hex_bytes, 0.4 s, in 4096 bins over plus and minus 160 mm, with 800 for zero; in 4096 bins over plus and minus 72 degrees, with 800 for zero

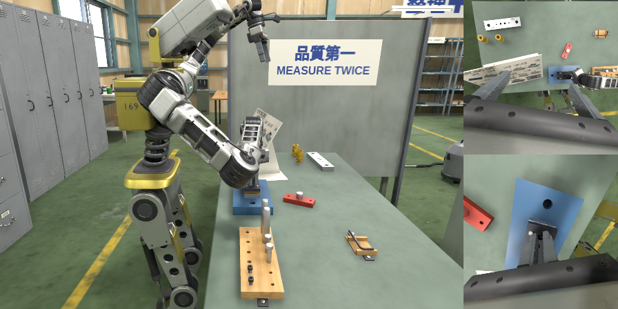R 75 418 998, 0 100 0, -88 0 -47, 10. L 136 -10 1255, 28 96 -8, -28 0 -96, 110. Base. Camera 509, 0 30 95, 100 0 0

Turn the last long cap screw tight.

8037FD7FE800800800C4F800800800800800800000800800800
